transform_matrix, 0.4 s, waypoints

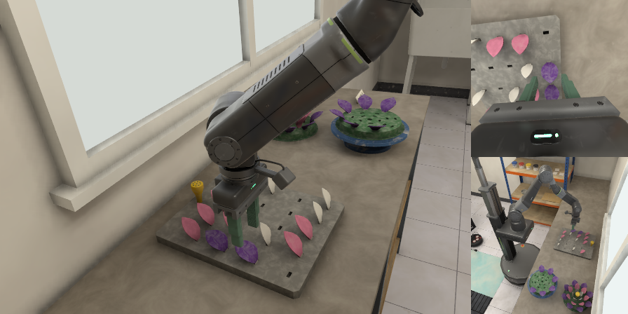R 572 130 94, 0 0 -100, 4 100 0, 48. Base. Camera 302 566 547, 46 -73 -50, -87 -49 -8
matrix: -0.999 0.040 -0.001 0.572 0.040 0.999 -0.002 0.130 0.001 -0.002 -1.000 0.094; gripper: 0.048
base: 0.000 0.000 0.000

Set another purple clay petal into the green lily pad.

matrix: -0.999 0.040 -0.002 0.571 0.040 0.999 -0.003 0.130 0.001 -0.003 -1.000 0.047
